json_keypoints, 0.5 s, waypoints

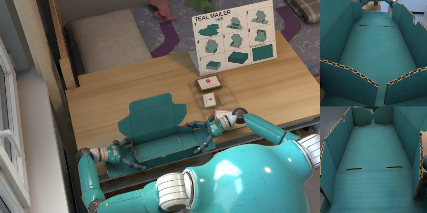R 430 43 833, -2 95 -30, 100 2 0, 117, tips 0 -70 147, 12 65 148, -12 64 148. L 433 277 831, 1 -95 -30, -100 -1 0, 126, tips 0 85 139, 12 -65 148, -12 -64 147. Base. Camera -610 433 2374, 63 -15 -76, -28 -96 -3
{"right": {"points": [432.4, -71.3, 869.6, 361.3, 41.5, 833.4, 498.2, 44.7, 833.2], "thumb": [0.0, -69.6, 147.1], "index": [11.5, 65.1, 148.3], "middle": [-11.5, 63.7, 148.5]}, "left": {"points": [431.9, 391.8, 867.3, 360.0, 276.7, 831.0, 506.1, 278.0, 831.6], "thumb": [0.0, 84.9, 139.3], "index": [11.5, -65.5, 147.9], "middle": [-11.5, -64.3, 147.2]}, "base": [0.0, 0.0, 0.000]}

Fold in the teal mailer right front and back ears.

{"right": {"points": [431.8, -64.4, 870.0, 379.7, 48.7, 833.5, 478.4, 51.0, 833.3], "thumb": [0.0, -52.5, 149.0], "index": [11.5, 45.0, 148.6], "middle": [-11.5, 45.4, 148.3]}, "left": {"points": [431.4, 391.6, 864.5, 363.8, 276.6, 828.1, 501.3, 277.9, 828.4], "thumb": [0.0, 65.1, 147.6], "index": [11.5, -53.7, 150.8], "middle": [-11.5, -32.6, 149.1]}}
